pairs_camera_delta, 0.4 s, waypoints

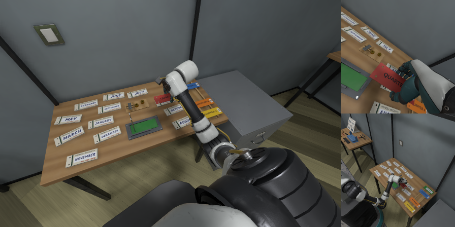R -8 -91 712, -6 67 74, -39 -70 60, 53, tips 15 13 124, 21 82 126, 4 81 125, -13 80 122, -28 78 109. Base. Head -34 49. Camera 662, 2 -64 -77

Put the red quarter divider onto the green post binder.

position x=+0 y=+0 z=+0 rotation rx=+0.0 ry=+0.0 rz=+0.1 grip=-15 thumb thumb_x=+1 thumb_y=+4 thumb_z=+0 index index_x=+0 index_y=-1 index_z=+0 middle middle_x=+0 middle_y=-2 middle_z=+1 ring ring_x=+0 ring_y=-1 ring_z=+0 little little_x=+0 little_y=+0 little_z=+0 | base forward=+3 left=+87 turn_left=+3.7
